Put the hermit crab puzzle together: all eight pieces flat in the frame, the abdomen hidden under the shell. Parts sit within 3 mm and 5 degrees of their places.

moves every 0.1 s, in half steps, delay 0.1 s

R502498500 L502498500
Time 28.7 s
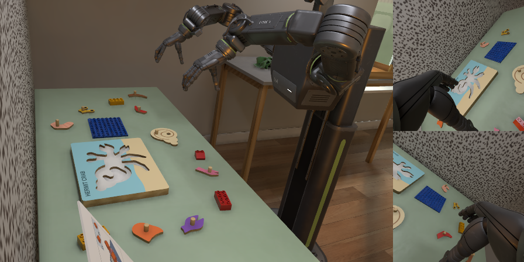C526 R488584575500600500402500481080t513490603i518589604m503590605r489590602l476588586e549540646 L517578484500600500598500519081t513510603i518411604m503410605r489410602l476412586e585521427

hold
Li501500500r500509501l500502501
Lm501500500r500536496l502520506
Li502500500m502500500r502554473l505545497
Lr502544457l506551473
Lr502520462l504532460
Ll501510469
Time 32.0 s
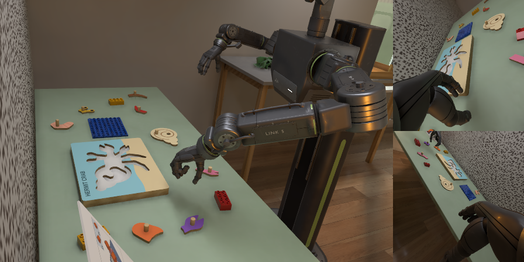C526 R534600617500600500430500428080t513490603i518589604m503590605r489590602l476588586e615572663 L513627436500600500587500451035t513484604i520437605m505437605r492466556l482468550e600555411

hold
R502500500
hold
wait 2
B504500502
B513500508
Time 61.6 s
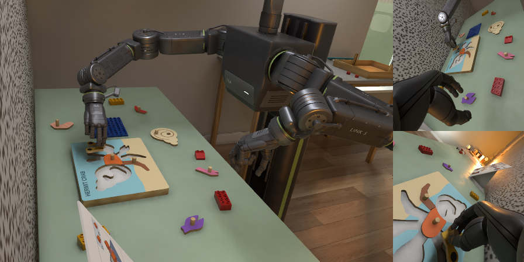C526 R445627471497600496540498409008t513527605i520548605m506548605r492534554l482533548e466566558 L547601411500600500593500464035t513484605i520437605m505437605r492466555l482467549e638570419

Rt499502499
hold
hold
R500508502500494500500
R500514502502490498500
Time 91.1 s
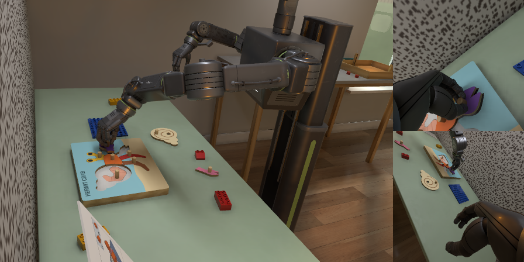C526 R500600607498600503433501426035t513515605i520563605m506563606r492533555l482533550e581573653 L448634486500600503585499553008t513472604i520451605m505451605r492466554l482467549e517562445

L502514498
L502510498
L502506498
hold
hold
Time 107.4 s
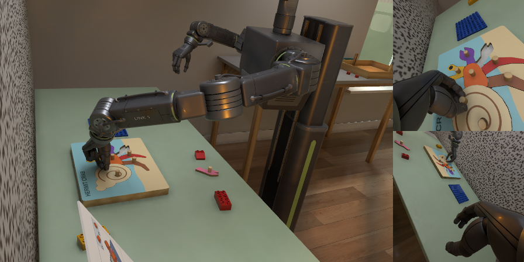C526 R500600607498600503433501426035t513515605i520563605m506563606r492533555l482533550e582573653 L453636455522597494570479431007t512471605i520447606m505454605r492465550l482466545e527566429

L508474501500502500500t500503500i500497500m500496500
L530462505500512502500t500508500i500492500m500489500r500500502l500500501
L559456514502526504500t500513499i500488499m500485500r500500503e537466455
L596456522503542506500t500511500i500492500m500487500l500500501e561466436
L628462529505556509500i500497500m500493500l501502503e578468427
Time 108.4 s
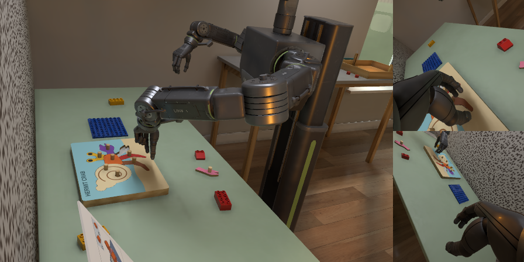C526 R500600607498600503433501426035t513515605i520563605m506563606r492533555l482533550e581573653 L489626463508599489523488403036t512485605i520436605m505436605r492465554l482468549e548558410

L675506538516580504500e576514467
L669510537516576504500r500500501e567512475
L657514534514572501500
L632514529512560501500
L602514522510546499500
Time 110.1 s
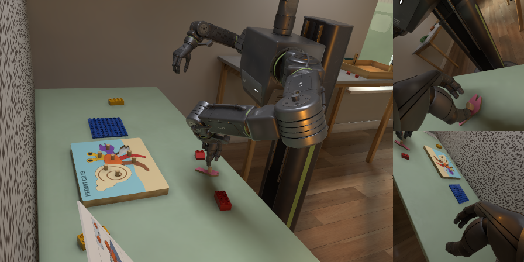C526 R500600607498600503433501426035t513515605i520563605m506563606r492533555l482533550e581573653 L533634473500600500455500411027t513480605i520441605m505441605r492466556l482467550e566564403

L502530498t500495500i500505500m500505500
Lt500495500i500505500m500505500
Lt500495500i500505500m500505500
L502502500t500495500i500505500m500505500
L502500500m500503500
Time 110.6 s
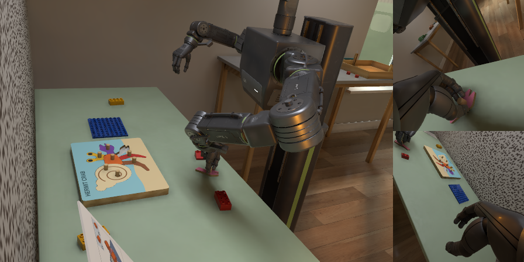C526 R500600607498600503433501426035t513515605i520563605m506563606r492533555l482533550e581573653 L533640472500600500455500411013t513473605i520448606m505448605r492466556l482467550e565566403

L502494500t500497499r500500499l500500499
L502486500502502500500t500496499i500502499m500502499r500500498
L502472500
L498458500504498500500l500500499e511480495
L478442504502484500500
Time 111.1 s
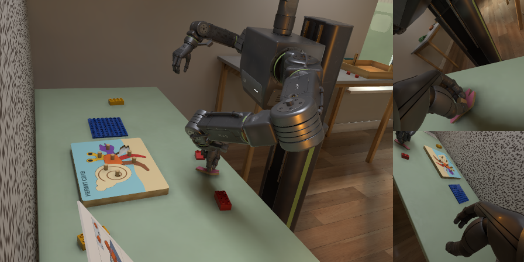C526 R500600607498600503433501426035t513515605i520563605m506563606r492533555l482533550e581573653 L533639473500600501454500411007t513470605i520451605m505451605r492466554l482467549e565566403

L451430509502468500500
L418434518502448500500
L391444523502430500500
L370460529500416500500e454482513
L356476532500406502500e439484522
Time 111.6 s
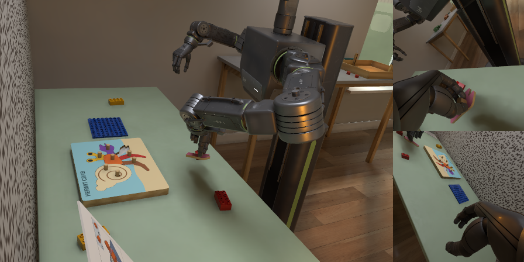C526 R500600607498600503433501426035t513515605i520563605m506563606r492533555l482533550e581573653 L521626475500600502478501403007t513470605i520451605m505451605r492466554l482467549e564561403

L350486533500402502500e429480529
L348494533502400504500e422478534
L348500533502400504500
L348504533502402504500
L354508533502406504500
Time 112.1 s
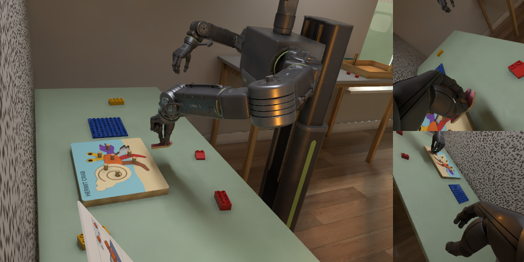C526 R500600607498600503433501426035t513515605i520563605m506563606r492533555l482533550e581573653 L491624481500600500544500410007t513470605i520451605m505451605r492466554l482467549e549557409

L364510530502412504500
L387514527499426506500
L412514519499442506500
L446510513500464504500
L473504505
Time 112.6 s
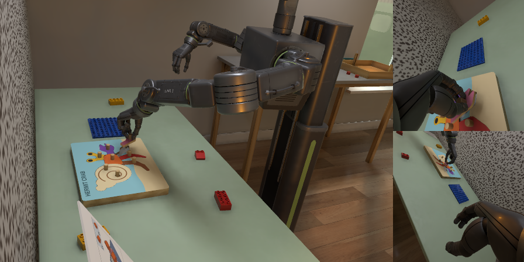C526 R500601607498600503433501426035t513515605i520563605m506563606r492533555l482533550e581573653 L465626487499600500586501449007t513470605i520451605m505451605r492466554l482467549e533559422

hold
L498500498500498502500
hold
L502500498500500502500
hold
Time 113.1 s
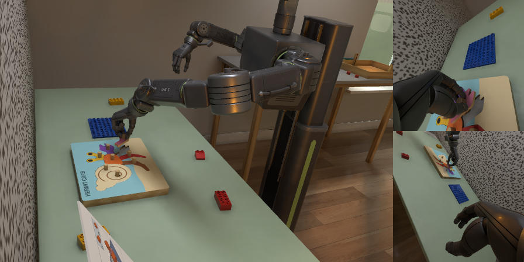C526 R500600607498600503433501426035t513515605i520563605m506563606r492533555l482533550e582573653 L461627488498600500590502456007t513470605i520451605m505451605r492466554l482467549e531560424

hold
hold
L502512498498502496500
L504524498499506492500
L504534498
L504536498e491512511
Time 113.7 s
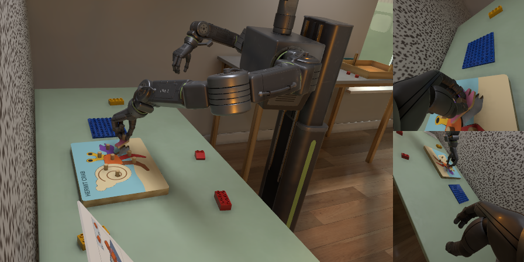C526 R500600607498600503433501426035t513515605i520563605m506563606r492533555l482533550e581573653 L461628488499600499589500455007t513470605i520451605m505451605r492466554l482467549e530561424

L502532498
L502524498
L502520498500500500500
L502516500
L502514500
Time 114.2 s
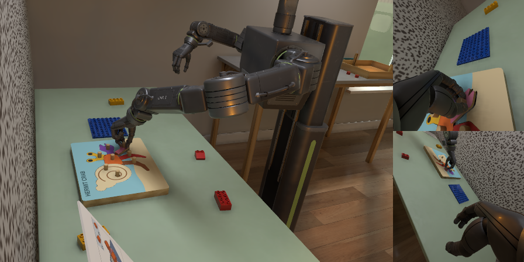C526 R500600607498600503433501426035t513515605i520563605m506563606r492533555l482533550e582572653 L461635488501600499588499453007t513470605i520451605m505451605r492466554l482467549e529563426

L502512500
hold
hold
hold
Lt500498499
L502498498t500499500i500501500m500501500
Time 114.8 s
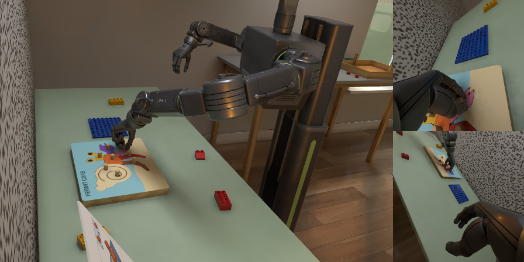C526 R500600607498600503433501426035t513515605i520563605m506563606r492533555l482533550e582572653 L461637488501600499588498453007t513470605i520452605m505451605r492466554l482467549e529565426

L502496498t500501500i500499500m500499500
L502494498t500501500i500498500m500498500
L502484498t500502500i500497500m500498500
L506468501t500503500i500497500m500497500
L522424504t500506500i500494500m500494500
Re498500502 L543382508t500511500i500489500m500489500r500500501l500500501e523434472
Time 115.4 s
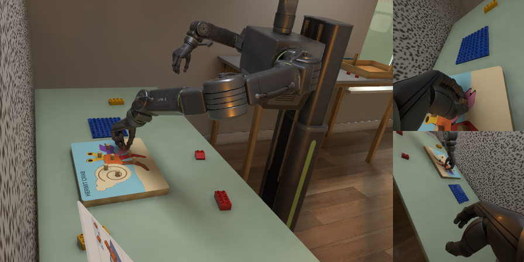C526 R500600607498600503433501426035t513515605i520563605m506563606r492533555l482533550e582572653 L462635488501600499588498453012t513473605i520449605m505448605r492466554l482467549e529564426

L573362513t500510500i500490500
L597370518m500494500
L597402518r500500501
L579434516
L549464509
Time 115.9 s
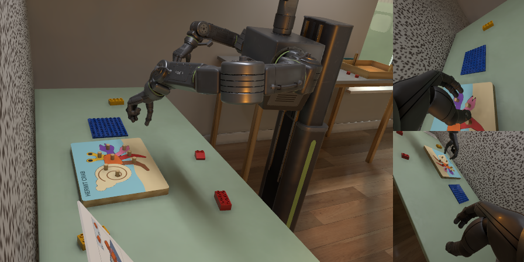C526 R500600607498600503433501426035t513515605i520563605m506563606r492533555l482533550e581572653 L475611491500600499588499453034t513484605i520437605m505437605r492466555l482467549e537551419

hold
hold
hold
Ll501500501
hold
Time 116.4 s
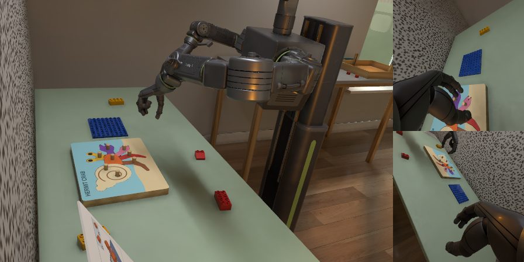C526 R500600607498600503433501426035t513515605i520563605m506563606r492533555l482533550e581572653 L481607492501600499588498453035t513484605i520437605m505437605r492466555l482467549e539549417

hold
hold
hold
hold
hold
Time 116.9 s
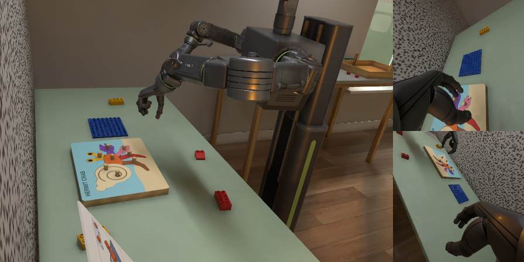C526 R500600607498600503433501426035t513515605i520563605m506563606r492533555l482533550e581572653 L481607492501600499588498453035t513484605i520437605m505437605r492466555l482467550e539549417

done
